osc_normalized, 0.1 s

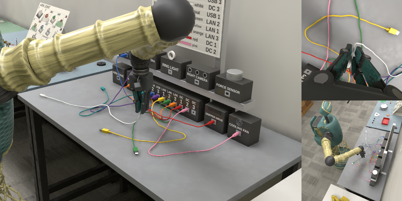R 633 -239 103, 8 3 -100, -32 95 1, 11. Camera -379 -1265 751, 66 64 -39, 70 -71 1

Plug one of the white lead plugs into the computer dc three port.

[0.111, -0.105, -0.021, 0.003, -0.003, -0.141, 1.00]
